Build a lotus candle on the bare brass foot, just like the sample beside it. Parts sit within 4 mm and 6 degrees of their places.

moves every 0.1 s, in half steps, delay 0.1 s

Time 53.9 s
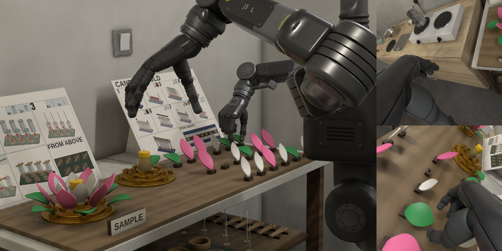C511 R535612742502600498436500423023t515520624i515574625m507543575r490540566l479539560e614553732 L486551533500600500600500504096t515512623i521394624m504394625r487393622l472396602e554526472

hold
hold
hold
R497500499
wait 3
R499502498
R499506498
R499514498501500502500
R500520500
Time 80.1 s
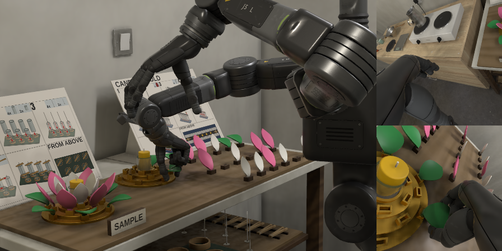C511 R484620669504600501564496576015t515527623i516568625m507544565r490542558l478541552e534554679 L486551532500600500600500504096t515512623i521394624m504394625r487393622l472396602e555526472

Rt500501500i500499500
Rt500499500i500501500
Rt500499500i500502500
Rt500499500i500502500
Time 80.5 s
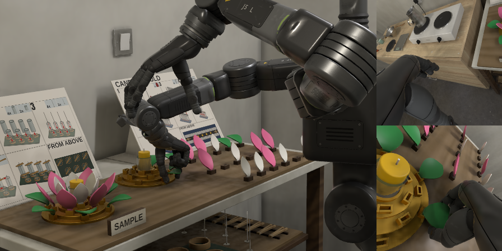C511 R484621669505600501566496575017t515525624i516570625m507544565r490542558l478541552e534555678 L486551532500600500600500504096t515512623i521394624m504394625r487393622l472396602e554526472

Rt500498500i500502500
Rt500494500i500505500m500500502r500500501l500499501
Rt500489500i500509500m500499505r500499504l500498504
Ri500509500m500500506l500500503
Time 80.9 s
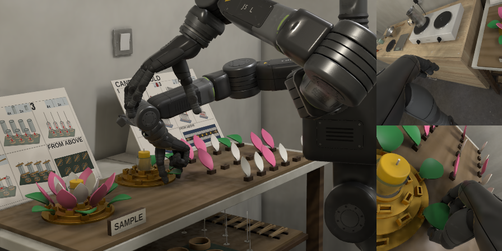C511 R484621669505600501566496575023t515521624i516574625m507544566r490542558l478541553e534555678 L486551532500600500600500504096t515512623i521394624m504394625r487393622l472396602e554526472

Rt500493500m500500506r500500504l500500503
Rm500500504r499501503l500500503
Rm500500503r500500502l500500502
Rr500500502l500500502
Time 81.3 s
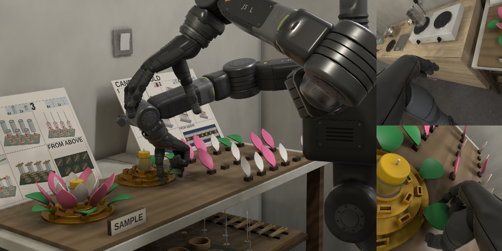C511 R484621669505600501566496575035t515512624i516581625m507544573r490542563l478540557e534555678 L486551532500600500600500504096t515512623i521394624m504394625r487393622l472396602e554526472

R501496502l501500501
R501492502r500499501
R500482500r500499501l501499501
R500474500r500499501
R498462501e497474499
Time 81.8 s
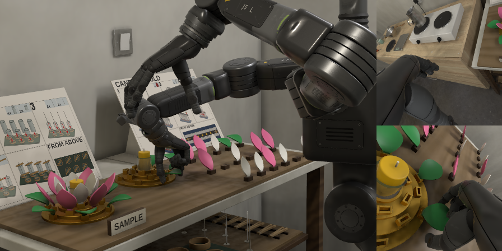C511 R484619669505600501566496575036t515512624i516581625m507544574r490540565l479540559e534554678 L486551532500600500600500504096t515512623i521394624m504394625r487393622l472396602e554526472

R499452503e497460499
R499442503e496450498
R501434502e498440497
R501430502e502436496
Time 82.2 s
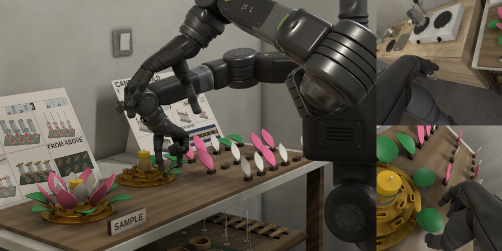C511 R483610669505600501566496575036t515512624i516581625m507544574r490540566l479539559e534547679 L486551532500600500600500504096t515512623i521394624m504394625r487393622l472396602e555526472

R501428502e502436492
R501436502e499444488
R501448502e505454489
R501468502
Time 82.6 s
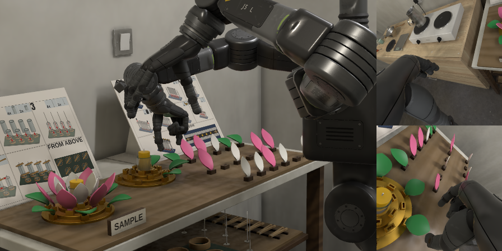C511 R483596669505600501566496575036t515512624i516581625m507544574r490540566l479539559e535534678 L486551532500600500600500504096t515512623i521394624m504394625r487393622l472396602e555526472

hold
hold
hold
B500500501
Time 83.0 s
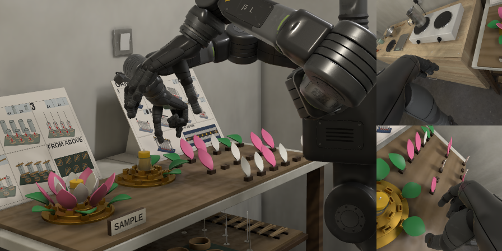C511 R484592669505600501566496575036t515512624i516581625m507544574r490540566l479539559e535531677 L486551532500600500600500504096t515512623i521394624m504394625r487393622l472396602e554526472

B501499507
B503498520
B506497534
B509495547
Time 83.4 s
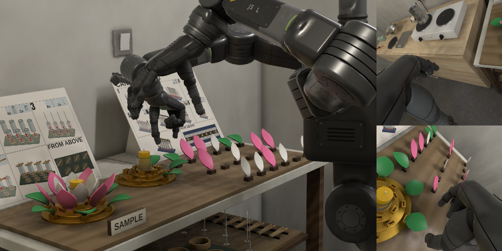C511 R480592665505600501563496578036t515512624i516581625m507544574r490540566l479539559e533531676 L488551529500600500600500508096t515512623i521394624m504394625r487393622l472396602e557526472

B510494558
B511494566
B513494571
B514493575
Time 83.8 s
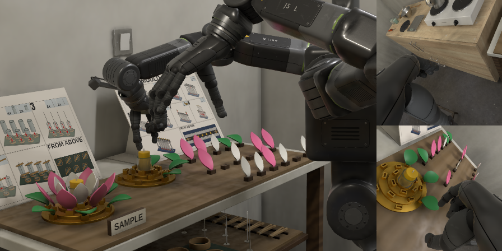C511 R467592649505600502548496588036t515512624i516581625m507544574r490540566l479539559e518531670 L499551517500600500597500526096t515512623i521394624m504394625r487393622l472396602e576526472

B513493574
B512493571
B511494565
B510495556
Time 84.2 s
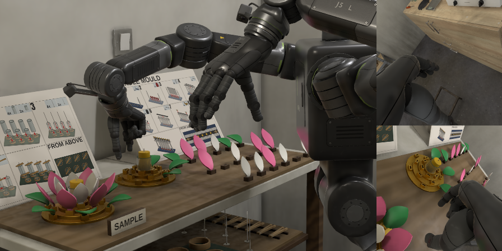C511 R455592627504600503528496596036t515512624i516581625m507544574r490540566l479539559e500531658 L515551504500600500589500546096t515512623i521394624m504394625r487393622l472396602e600526477

B508496545
B506497532
B503498518
hold
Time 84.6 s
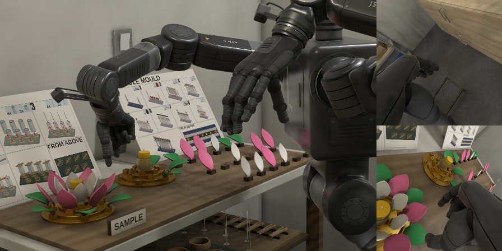C511 R451592613504600504516496599036t515512624i516581625m507544574r490540566l479539559e490531648 L525551499500600500582500557096t515512623i521394624m504394625r487393622l472396602e615526483

hold
hold
hold
hold
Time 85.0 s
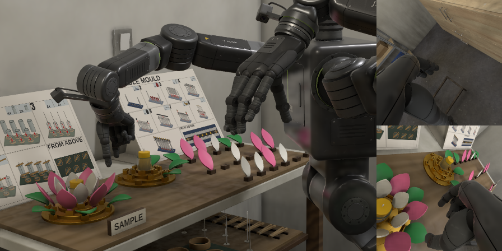C511 R451592612504600503515496599036t515512624i516581625m507544574r490540566l479539559e490531647 L526551499500600500582500557096t515512623i521394624m504394625r487393622l472396602e616526484

R502500513500492500500t500503501i499498501
R505500528500484500500t500505501i499495501
R510500549498470501500t500505500i500495500e500458556
R516500569498456501500t500504500i500495500e505444581
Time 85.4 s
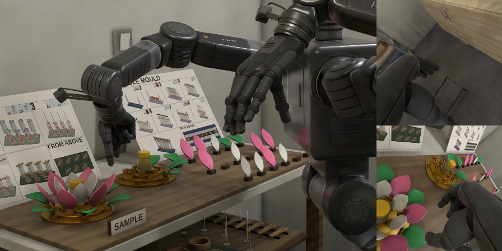C511 R451593616503600504508496600031t515515625i515578626m507544574r490540566l479539559e489530651 L526551498500600500582500557096t515512623i521394624m504394625r487393622l472396602e616526484

R522500589498442501500t500504500i500497500e511444607
R524502602498434501500t500502500i500496500e518456628
R526504608498430501500t500507499i501492499m500500497r500500497l500500498e529464638
R528504607500428500500t500501500i500499500m499500500r500500501l500500501e539482645
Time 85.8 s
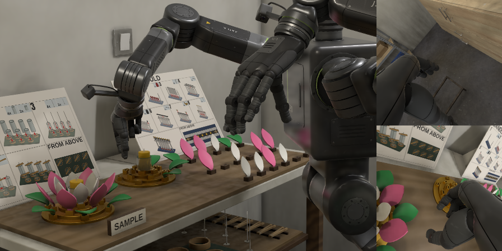C511 R456593634500600503466497594024t515519624i515573626m507544574r490540566l479539559e492519672 L526551499500600500582500557096t515512623i521394624m504394625r487393622l472396602e616526484

R528504607500428500500i500502500m500500501r500500501l500500501
R527504610497428499500m500500502
R526504608497428499500
R527504610497428499500
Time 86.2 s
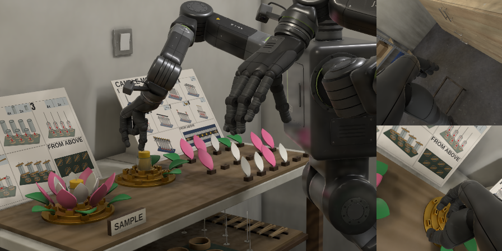C511 R461594656499600502424498565023t515520625i515573625m506544574r490540566l479539560e503517704 L526551499500600500582500557096t515512623i521394624m504394625r487393622l472396602e616526484

R527504610499428498500
R526504608499430498500
R523504603499432498500
R520504596497436499500
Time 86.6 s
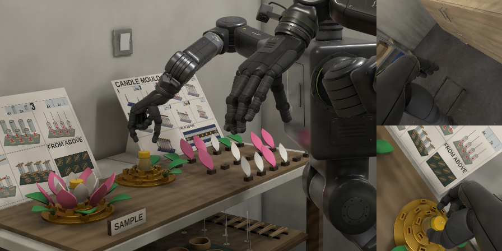C511 R467595678499600500402499520024t515520625i515573625m506544574r490540566l479539560e531528735 L526551499500600500582500557096t515512623i521394624m504394625r487393622l472396602e616526484

R518504590497440499500
R518506590500440500500
R518504590500440500500e584556513
R518504590500440500500
